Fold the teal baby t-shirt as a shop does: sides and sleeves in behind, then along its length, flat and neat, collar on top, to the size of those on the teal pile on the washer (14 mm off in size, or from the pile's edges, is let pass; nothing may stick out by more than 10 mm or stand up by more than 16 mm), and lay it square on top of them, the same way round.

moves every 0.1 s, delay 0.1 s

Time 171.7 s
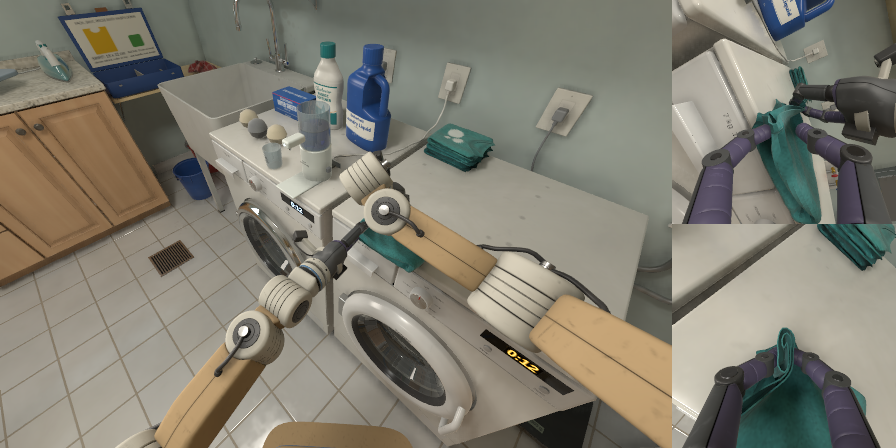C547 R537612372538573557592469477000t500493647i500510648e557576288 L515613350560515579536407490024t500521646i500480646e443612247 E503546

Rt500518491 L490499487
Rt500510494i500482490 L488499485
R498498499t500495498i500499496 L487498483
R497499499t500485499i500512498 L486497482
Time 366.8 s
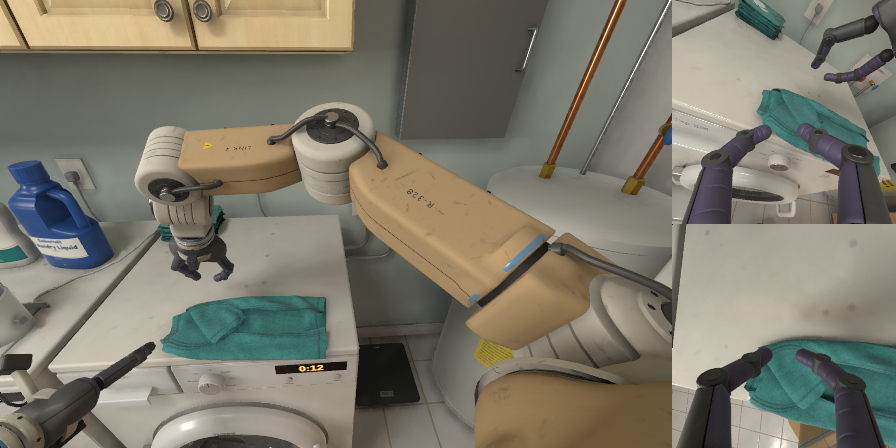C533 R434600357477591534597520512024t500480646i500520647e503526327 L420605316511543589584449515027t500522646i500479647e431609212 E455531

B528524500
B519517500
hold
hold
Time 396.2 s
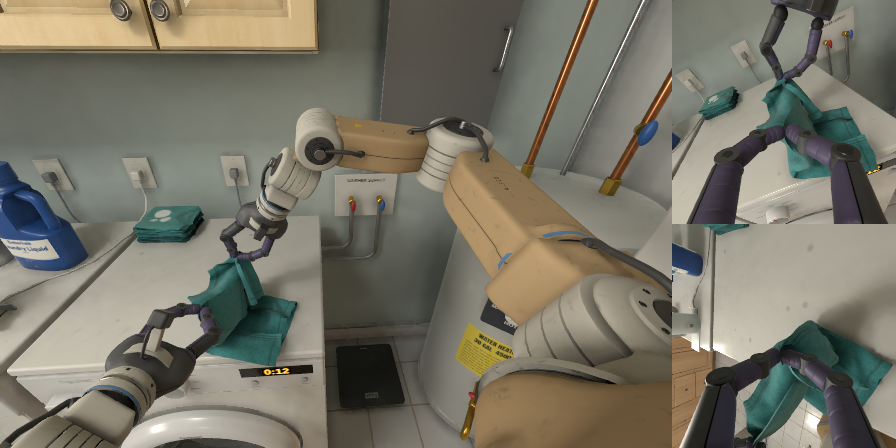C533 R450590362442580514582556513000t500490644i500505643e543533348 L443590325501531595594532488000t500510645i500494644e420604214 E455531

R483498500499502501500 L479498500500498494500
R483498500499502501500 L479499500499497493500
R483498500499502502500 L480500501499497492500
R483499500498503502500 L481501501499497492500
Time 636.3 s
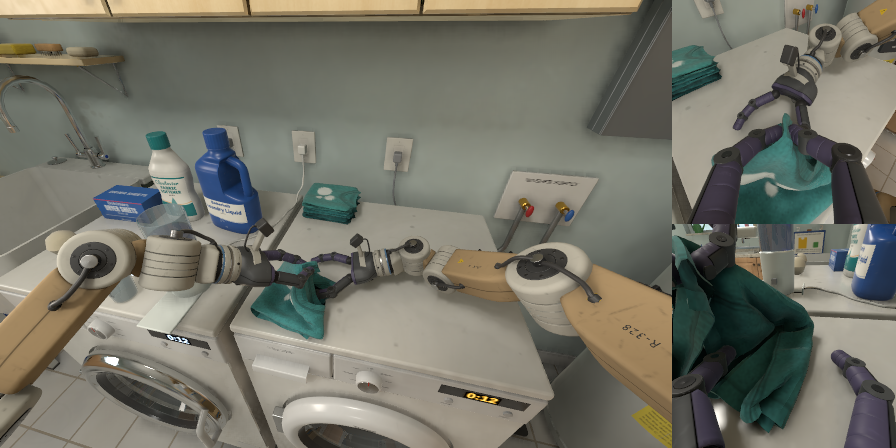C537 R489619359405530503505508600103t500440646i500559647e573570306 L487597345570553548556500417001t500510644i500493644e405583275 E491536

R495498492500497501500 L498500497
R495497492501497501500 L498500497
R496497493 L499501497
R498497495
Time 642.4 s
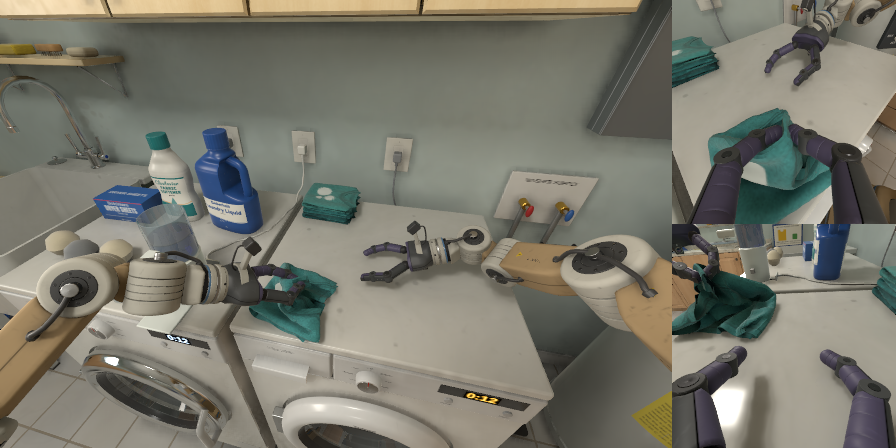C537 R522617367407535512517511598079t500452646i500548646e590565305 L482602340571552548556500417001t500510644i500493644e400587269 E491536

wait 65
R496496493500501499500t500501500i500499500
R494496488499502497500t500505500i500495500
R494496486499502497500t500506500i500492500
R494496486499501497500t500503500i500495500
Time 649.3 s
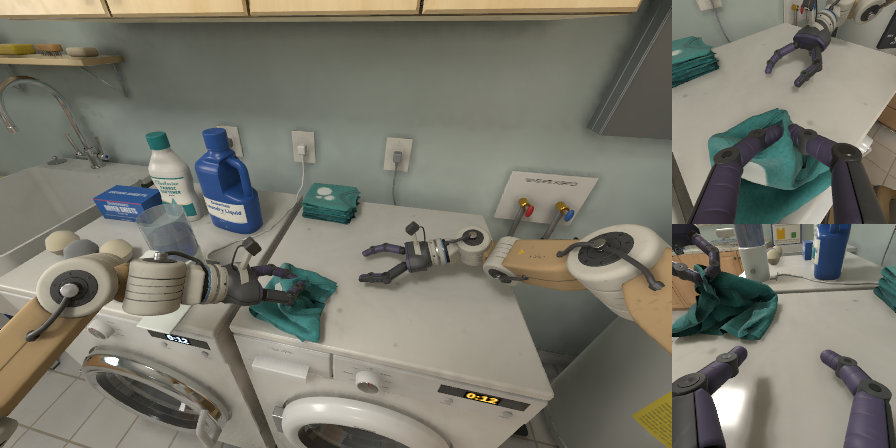C537 R520616365408536514519511598076t500453646i500546646e591560306 L482602340571552548556500417001t500510644i500493644e400587269 E491536

R493496488499501497500t500504500i500496500
R493497488499502497500t500505500i500492500
R493497489499502497500t500504500i500495500
R492497489499501497500t500505500i500495500
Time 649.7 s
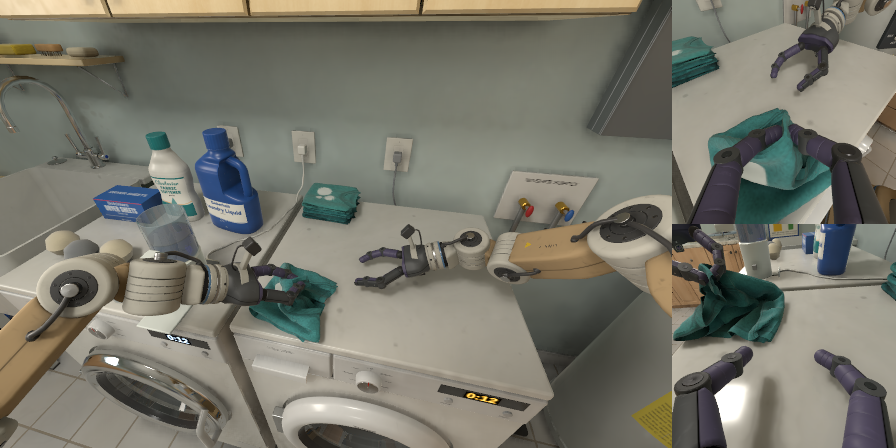C537 R517616360410540516522512597060t500460646i500538646e595549306 L482602340571552548556500417001t500510644i500493644e400587269 E491536

R492497490499501497500t500505500i500496500
R492497491499501497500t500505500i500495500
R492497491499501497500t500505500i500495500
R491498491499502497500t500505500i500495500
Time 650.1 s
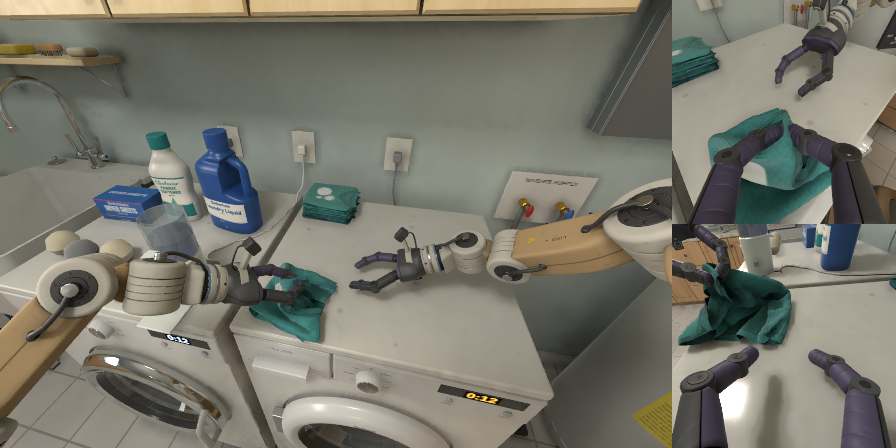C537 R514615357412544517525513596050t500466646i500533647e595545306 L482602340571552548556500417001t500510644i500493644e400587269 E491536

R491498492499502497500t500505500i500495500e498496500
R491498493499501497500t500505500i500495500e499498500
R490498494499501498500t500505500i500495500e499499501
R488499494t500503499i500495499e496501502
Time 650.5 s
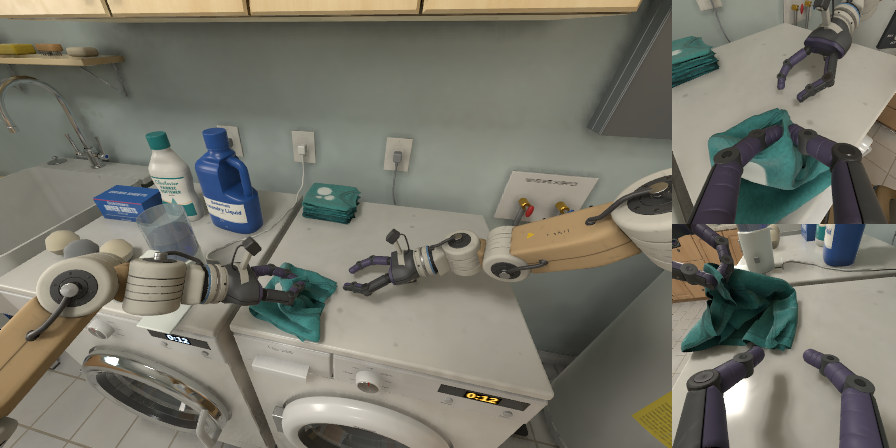C537 R511615354414547518527513595039t500472646i500528647e595543306 L482602340571552548556500417001t500510644i500493644e400587269 E491536

R485499495t500510497i500486496e494506502
R484500497t500505500i500496500e494509502
R484500499i500499501
R484501499t500501500i500498500
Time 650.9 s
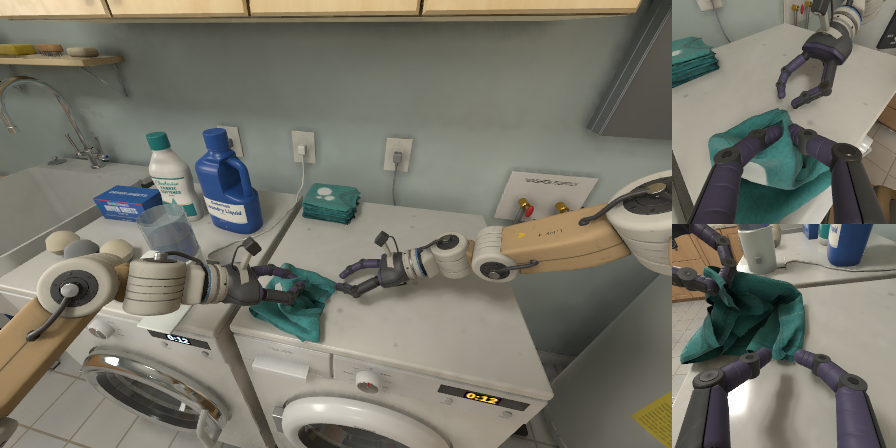C537 R504616353414548518528513595022t500480645i500518645e593545307 L482603340571552548556500417001t500510644i500493644e400588269 E491536

R485500500t500499501i500501501
R487500500t500499501
R489502499t500499501
R491503500
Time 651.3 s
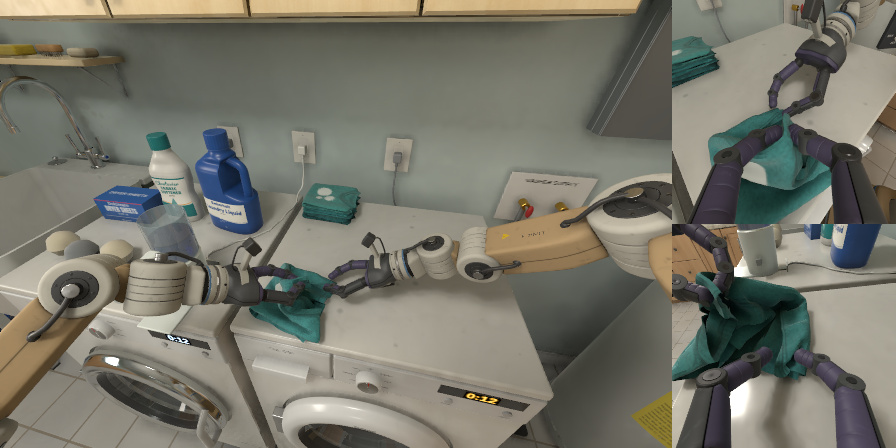C537 R499617354414548518528513595023t500479646i500519646e590546308 L482603340571552548556500417001t500510644i500493644e400588269 E491536

R494503500
R497503500
R499503499
R499503499
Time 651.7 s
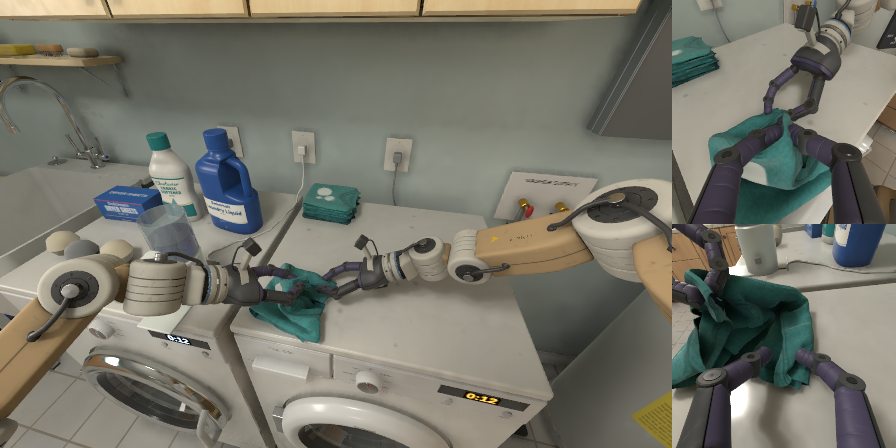C537 R496619354414548518528513595024t500479646i500520647e587549309 L482603340571552548556500417001t500510644i500493644e400588269 E491536

hold
R500499499
hold
hold
hold
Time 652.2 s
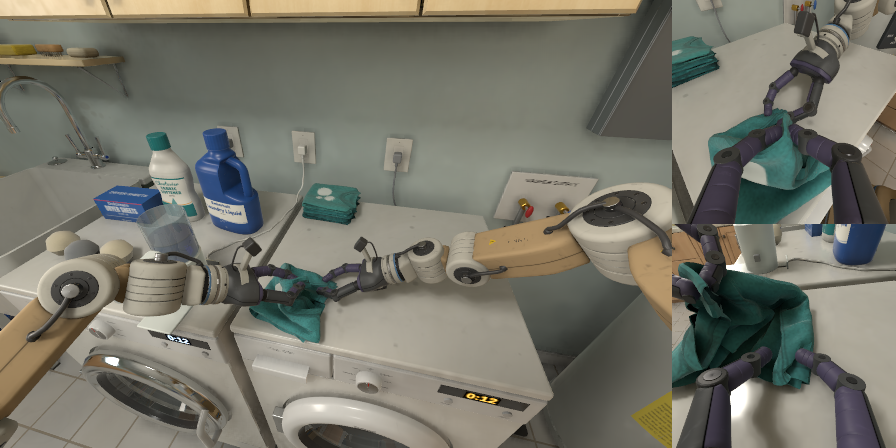C537 R496620354414548518528513595024t500479646i500520647e587549309 L482603340571552548556500417001t500510644i500493644e400588269 E491536

hold
hold
R500499500
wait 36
R500499499503499499500t500502499i500498499
R501500499505499499500t500506498i500492497
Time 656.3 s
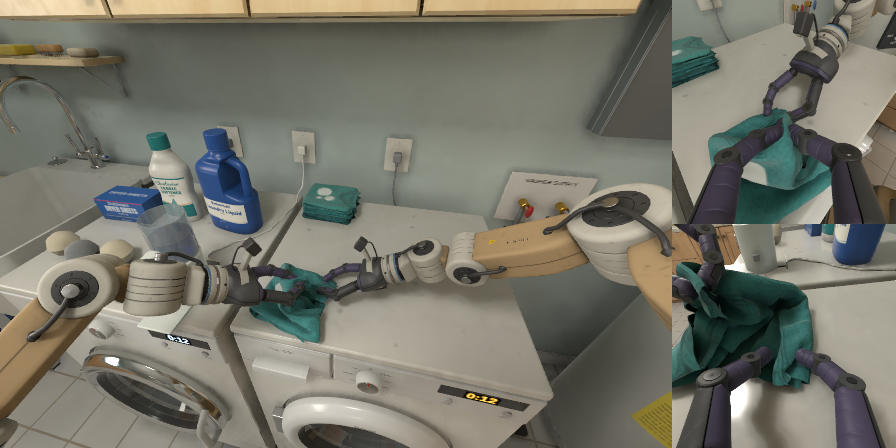C537 R496620355414548518528513595024t500479646i500520647e586549309 L482603340571552548556500417001t500510644i500493644e400588269 E491536

Rt500504499i500495499
Rt500509497i500487496
Rt500515494i500479491
Rt500516493i500478489
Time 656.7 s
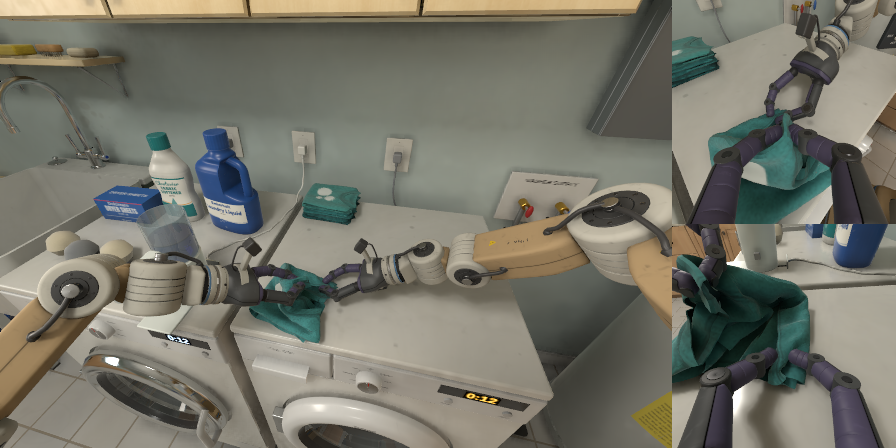C537 R497621355414548520527509596000t500490643i500507642e586549309 L482603340571552548556500417001t500510644i500493644e400588269 E491536

R500499499t500512495i500483492
hold
Rt500513495i500482491
R500498500i500481490
Rt500514494
Ri500480490
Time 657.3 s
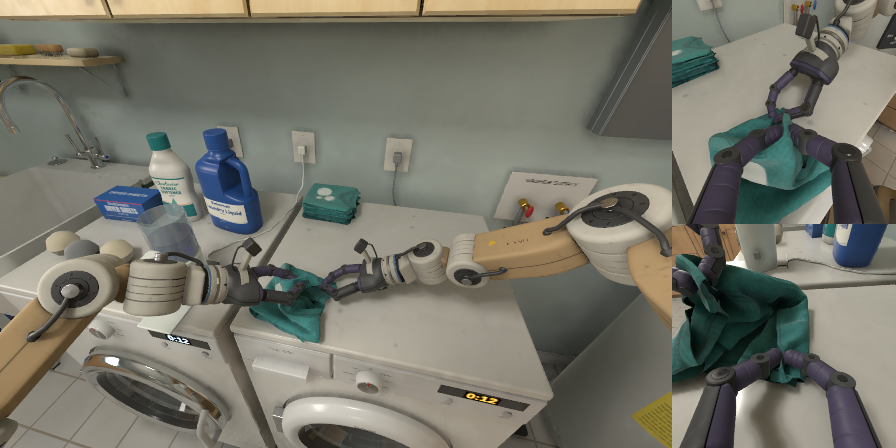C537 R497621355415548520527509596000t500491644i500507643e586549309 L482603340571552548556500417001t500510644i500493644e400588269 E491536

R500498499
Rt500514493
Ri500479489
R500498500t500515493
hold
R500498499
R500498498
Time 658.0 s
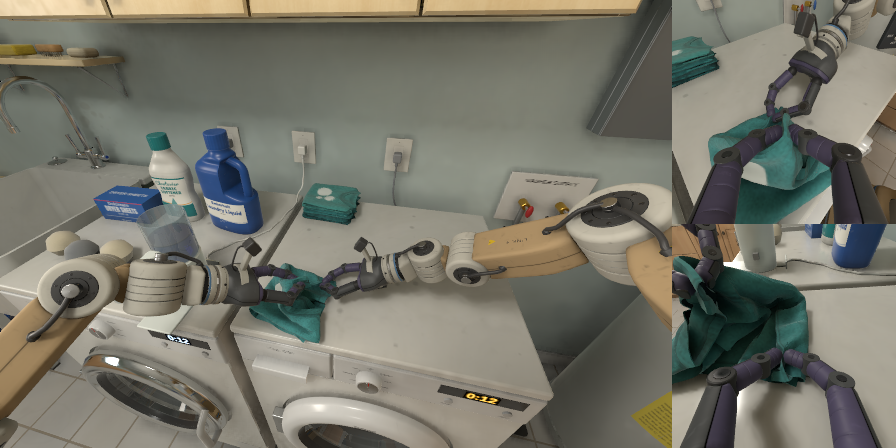C537 R497620355415548520527509596000t500491644i500507644e586549309 L482603340571552548556500417001t500510644i500493644e400588269 E491536

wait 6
R500498499
R500496501499500500500
R501493503
R501492504498500501500
R501492505498500501500
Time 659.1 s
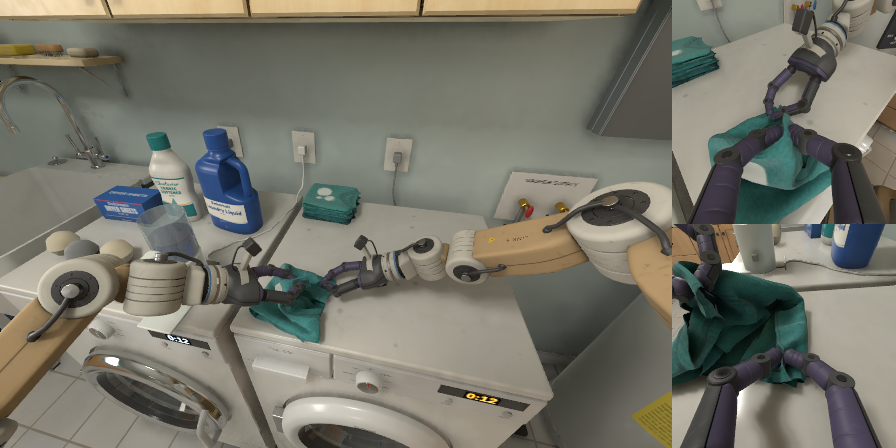C537 R497619356415548519527510596000t500491644i500507644e586549309 L482603340571552548556500417001t500510644i500493644e400588269 E491536

R501493505498500500500
R501493505499500500500
R502493506
R502493506
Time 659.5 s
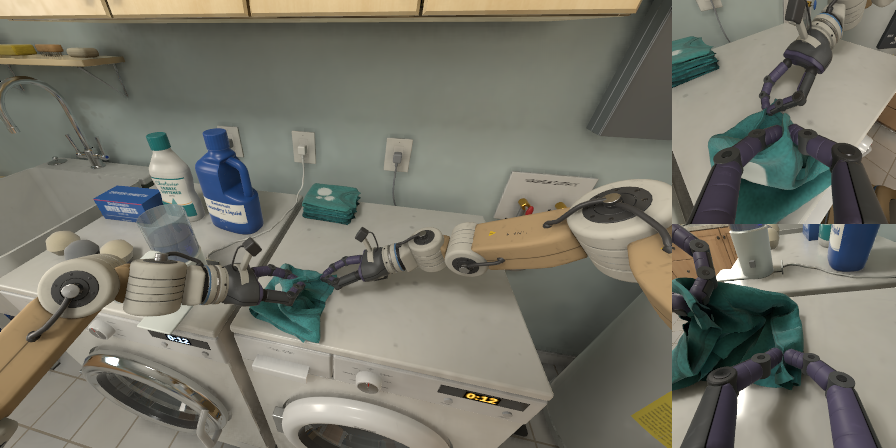C537 R497616359414548518527513595000t500491644i500507644e586548309 L482603340571552548556500417001t500510644i500493644e400588269 E491536

R501494506
R501495506
R502497506
R502498506
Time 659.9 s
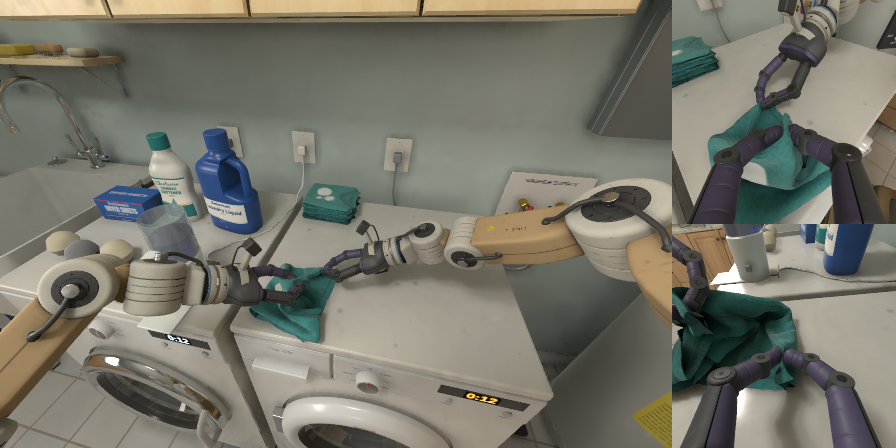C537 R498615362414548518527513595000t500491644i500507644e585548309 L482603340571552548556500417001t500510644i500493644e400588269 E491536

R502499507
R502499507
hold
R500499500
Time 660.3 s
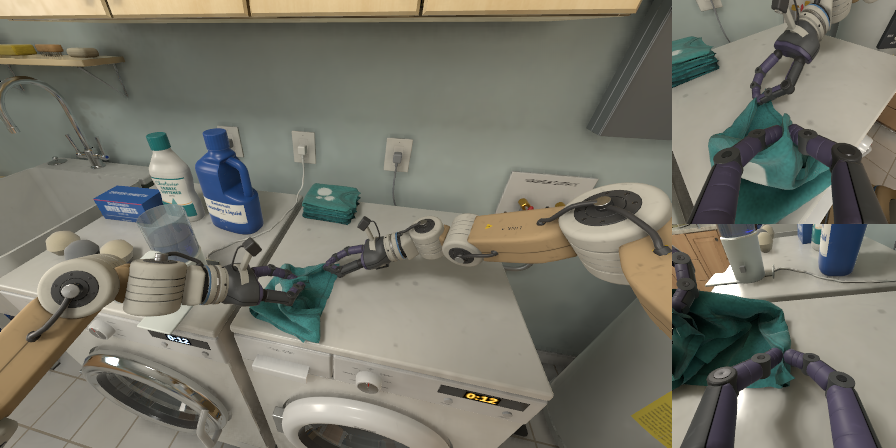C537 R499615366414548518527513596000t500491644i500507644e584550309 L482603340571552548556500417001t500510644i500493644e400588269 E491536

hold
hold
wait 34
R499495496
R497492494
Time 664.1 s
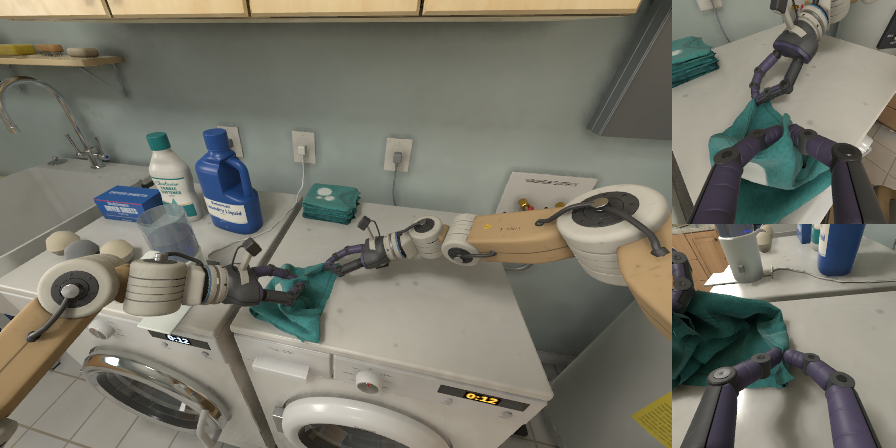C537 R499615366414548518527513595000t500491644i500507644e584550309 L482603340571552548556500417001t500510644i500493644e400588269 E491536

R496491493
R496492492
R497494492
R497495492
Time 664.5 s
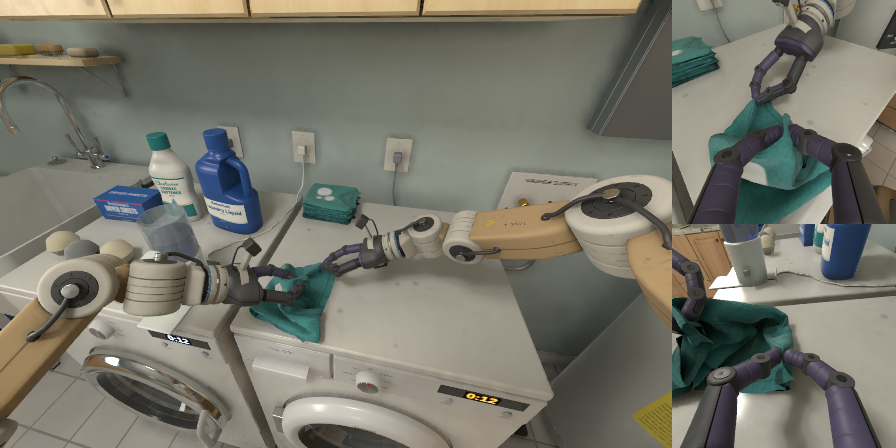C537 R497612363414548518527513595000t500491644i500507644e585546309 L482603340571552548556500417001t500510644i500493644e400588269 E491536

R497496491499500500500
R497497490
R497498489
R497498489
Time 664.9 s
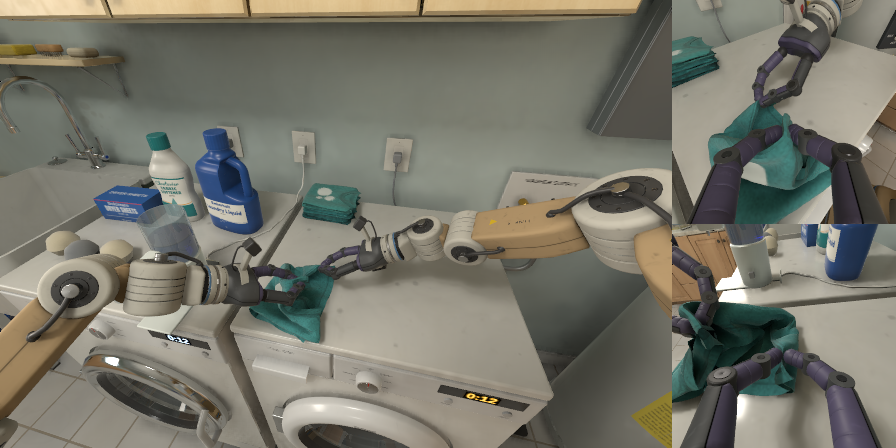C537 R496612359414548518527513595000t500491644i500507644e586545309 L482603340571552548556500417001t500510644i500493644e400588269 E491536

R497499490
R497499490
R498501490
R498502491
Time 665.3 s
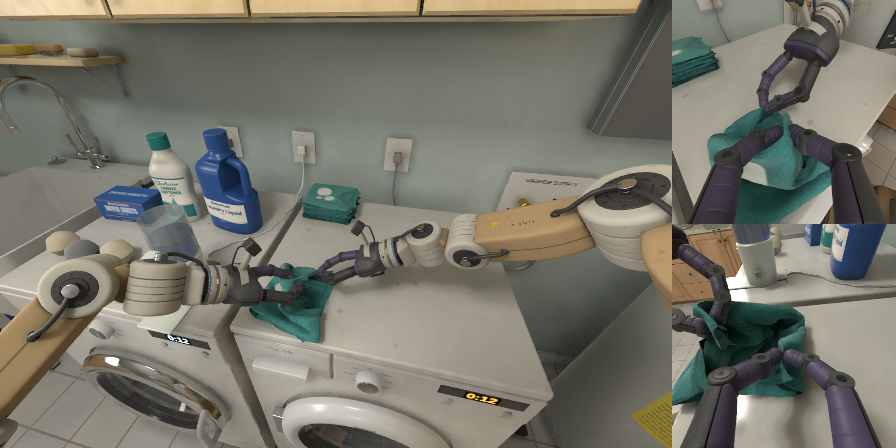C537 R494612355414548518527513595000t500491644i500507644e587544309 L482603340571552548556500417001t500510644i500493644e400588269 E491536

R499504491500499501500
R499505490
R500505491499499500500
R500505492
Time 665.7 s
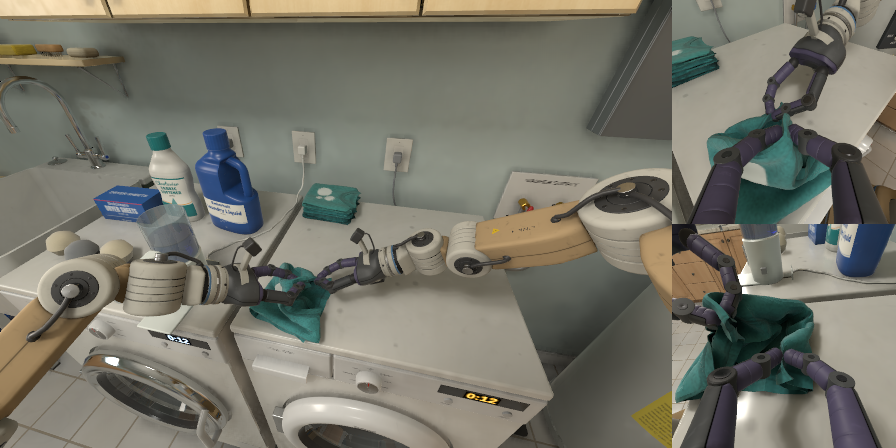C537 R494614352414548517526514596000t500491644i500507644e587545309 L482603340571552548556500417001t500510644i500493644e400588269 E491536

R500505492
R500506493
R500506493
R500506494
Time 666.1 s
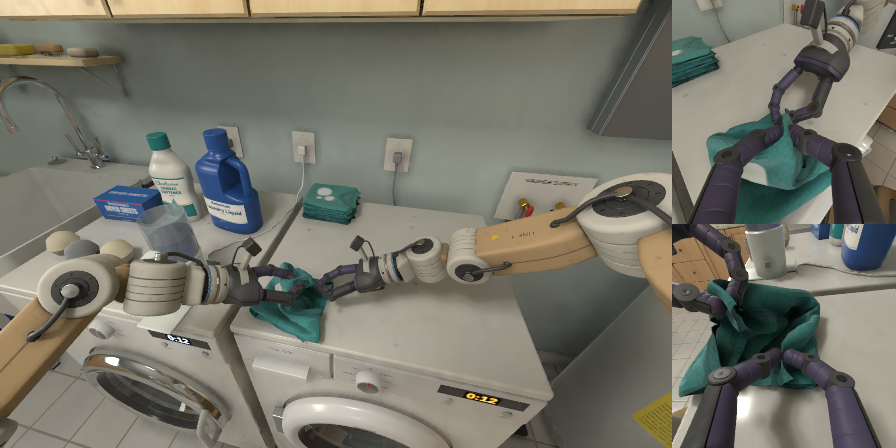C537 R494617350414548516526514596000t500491644i500507644e587546309 L482603340571552548556500417001t500510644i500493644e400588269 E491536

R500503496
hold
hold
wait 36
R500500499501500500500
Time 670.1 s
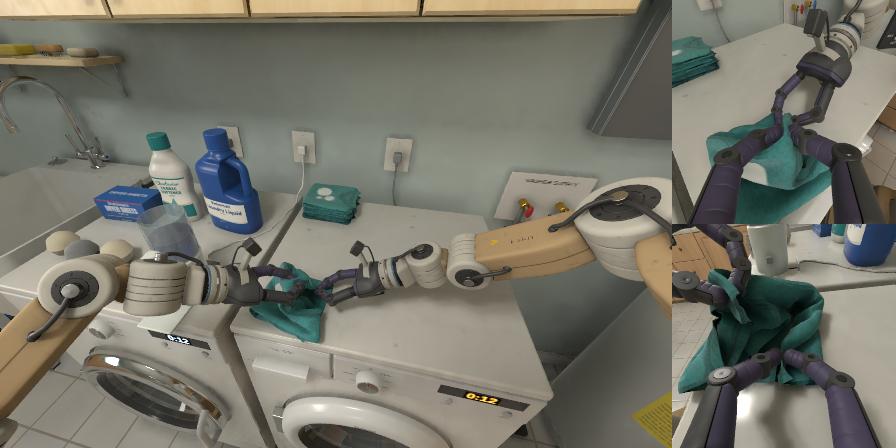C537 R494619349414548516526514596000t500491644i500507644e587547309 L482603340571552548556500417001t500510644i500493644e400588269 E491536

R499502499
R499504498
R499503498
R501501497t500510495i500485493
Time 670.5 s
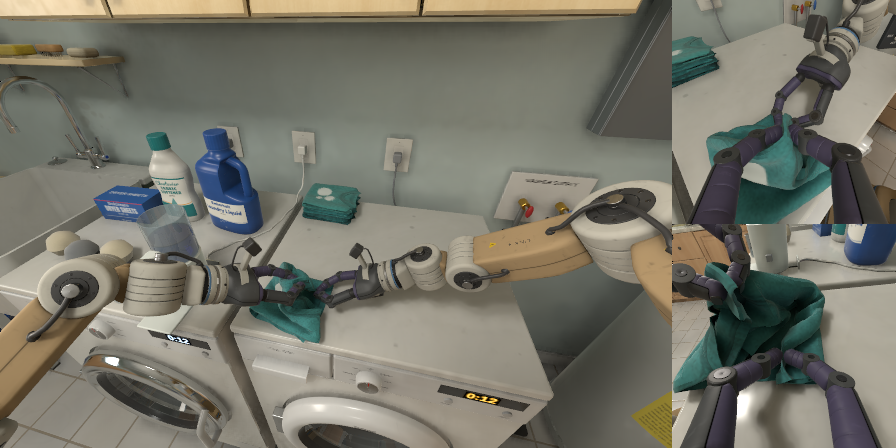C537 R494620349414548516526514596000t500491644i500507644e587549309 L482603340571552548556500417001t500510644i500493644e400588269 E491536

R502498495t500500499i500499499
R501498494t500493502i500508503
R500498495t500491502i500510503
R499498495i500510503
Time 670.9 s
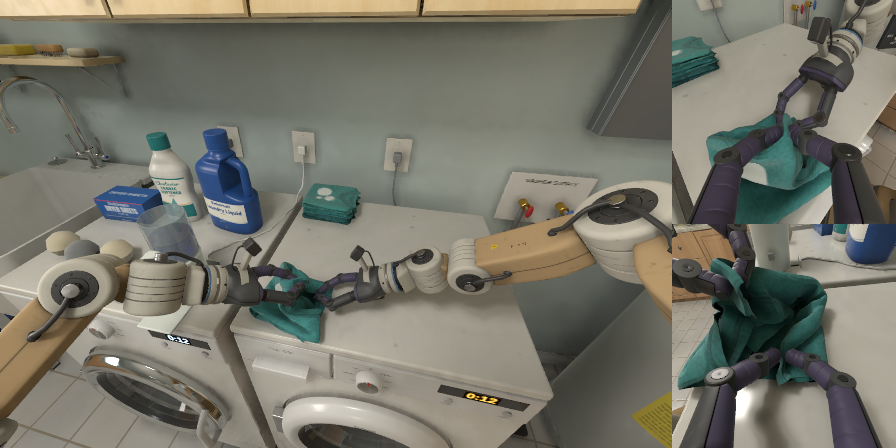C537 R494620347414548516526514596011t500485646i500513646e588548308 L482603340571552548556500417001t500510644i500493644e400588269 E491536

R500496497t500497501i500505501
R500494498i500501500
R501491500
R501488502
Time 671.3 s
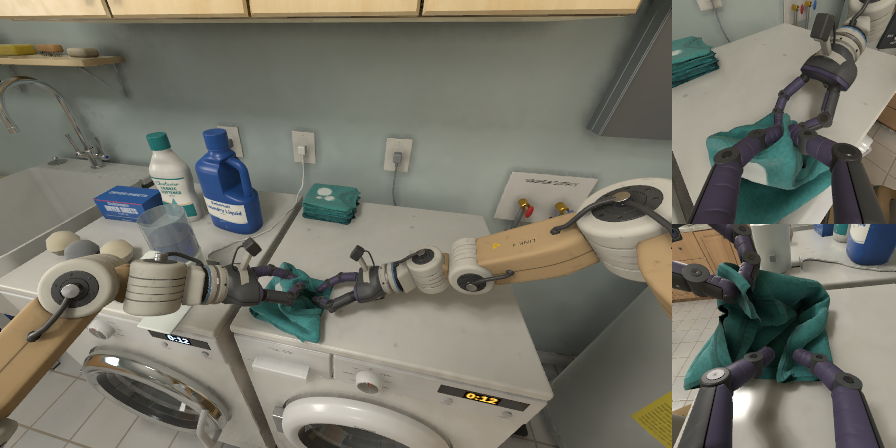C537 R494619347414548517526514596019t500482647i500517647e588547308 L482603340571552548556500417001t500510644i500493644e400588269 E491536

R502487504
R501491503
hold
hold
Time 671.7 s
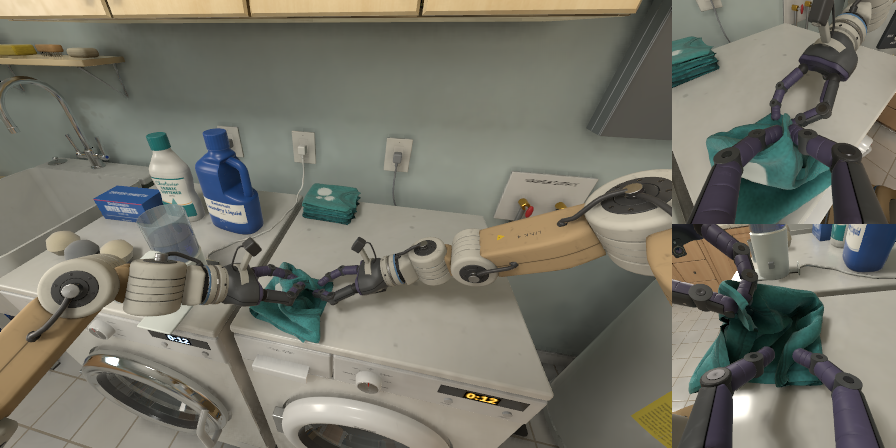C537 R494616348414548516526514596018t500482647i500517647e589545308 L482603340571552548556500417001t500510644i500493644e400588269 E491536

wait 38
R500498504501500500500t500503499i500497499
R501497509503500500500t500508497i500489496
R500497511503501499500t500506500i500495500
R498498510503501499500
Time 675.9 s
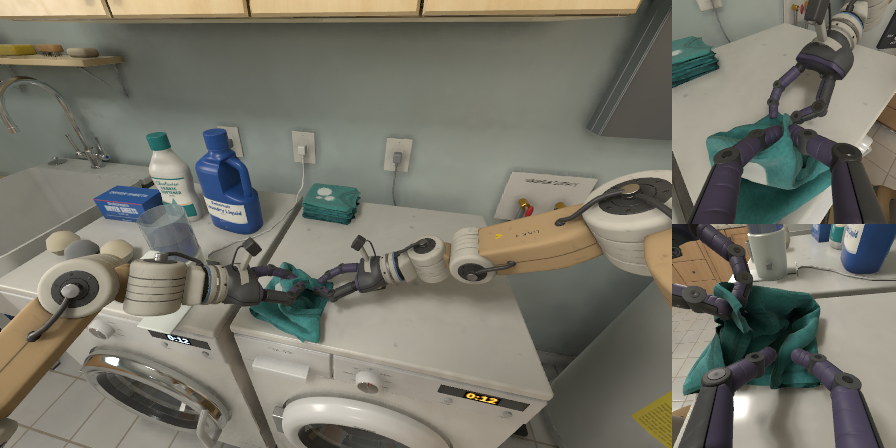C537 R494615350414548517526512596011t500485645i500513645e588545308 L482603340571552548556500417001t500510644i500493644e400588269 E491536

R497498509t500502501i500499502
R496500508t500505500i500496501
R494500508t500505500i500495500
R492501507501500500500t500505500i500494500
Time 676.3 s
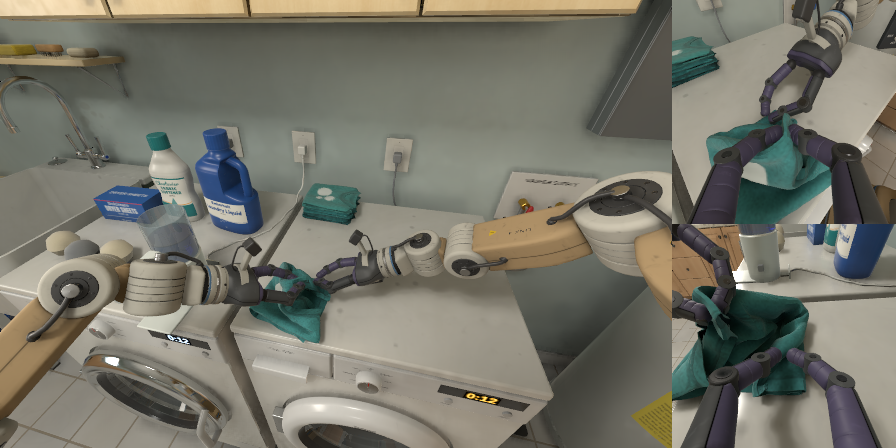C537 R493615355414548519526510596001t500492646i500509647e585547309 L482603340571552548556500417001t500510644i500493644e400588269 E491536

R492503504t500504498i500492497
R493506499t500511494i500482491
R495506497t500512494i500482491
R495505496t500518491i500474485
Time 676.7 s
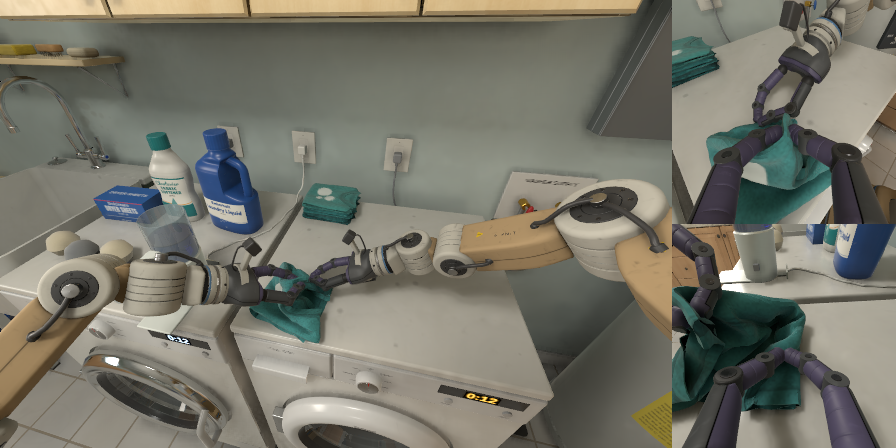C537 R490617357414548519526509596000t500494646i500506647e582549310 L482603340571552548556500417001t500510644i500493644e400588269 E491536

R494505495t500519490i500472483
R494504495
R494502495
R494501494
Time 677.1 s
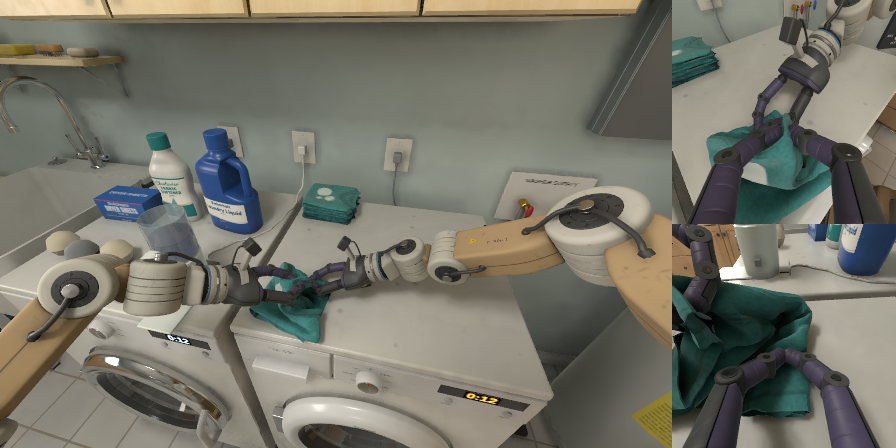C537 R488620356414548519526509596000t500495645i500506646e580551310 L482603340571552548556500417001t500510644i500493644e400588269 E491536

R494500494
R495500495
hold
hold
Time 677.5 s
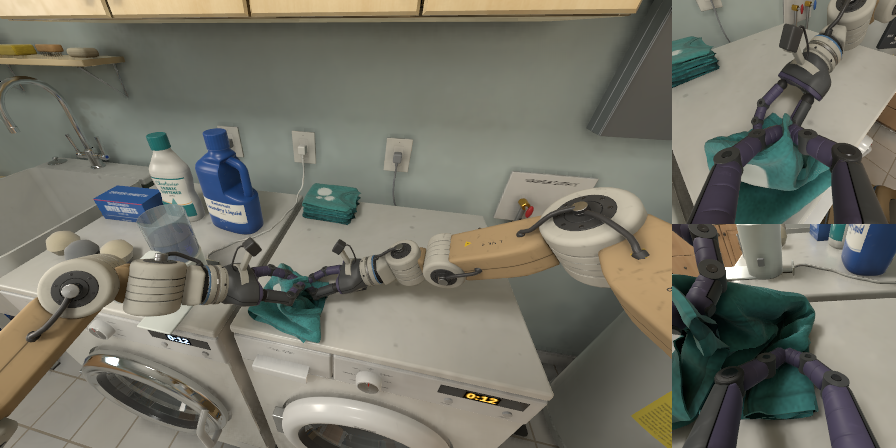C537 R485621354414548519526509596000t500495645i500506646e579551310 L482603340571552548556500417001t500510644i500493644e400588269 E491536

R501494499
R503490499
R507486500
R511486500
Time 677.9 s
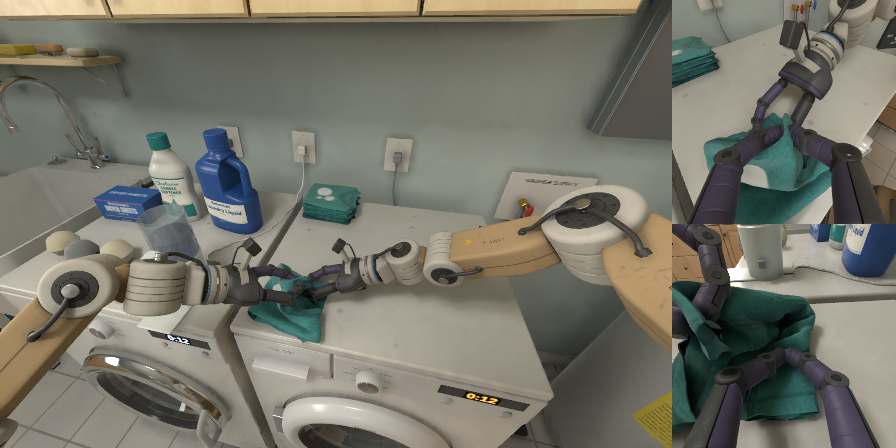C537 R486619354414548519527509596000t500495645i500506646e580550310 L482603340571552548556500417001t500510644i500493644e400588269 E491536

R509490500
hold
L500499499500499500500
hold
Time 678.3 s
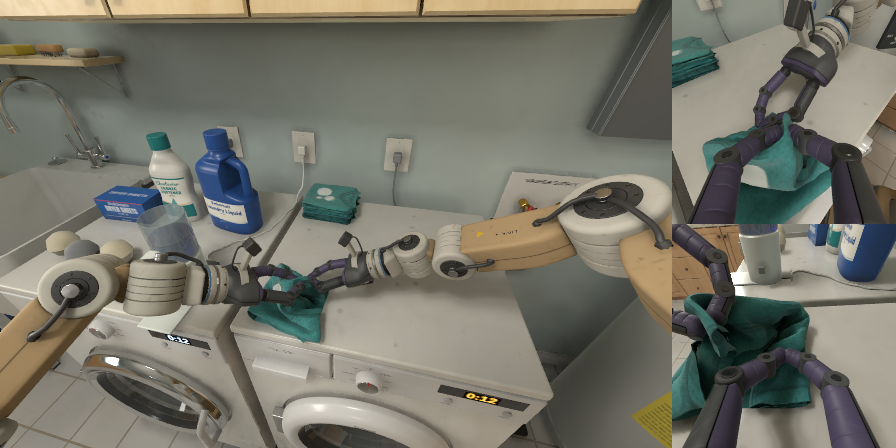C537 R489616354414548519527509596000t500495645i500506646e582547310 L482603340571552548556500417001t500510644i500493644e400588269 E491536

hold
Rt500517490i500473483
Rt500511494i500482490
Rt500504498i500492496
Rt500500499i500497498
Rt500500499
hold
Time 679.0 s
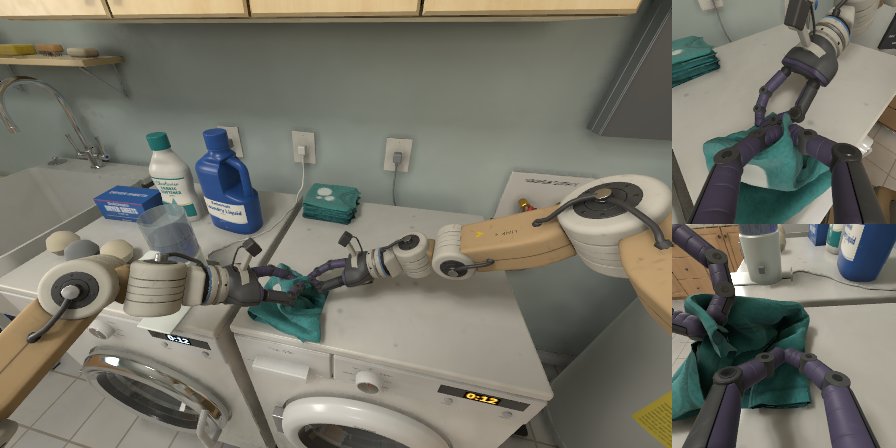C537 R489616354414548519527509596000t500493645i500506646e583547310 L482603340571552548557500418001t500510644i500493644e400588269 E491536

Ri500497499
hold
hold
hold
hold
hold
hold
hold
hold
hold
hold
Rt500502499
hold
hold
Ri500496498
hold
hold
hold
hold
Ri500497499
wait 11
R511497500i500497499
R521496501t500498500i500502500e511494498
R527496502500501500500t500494500i500506500
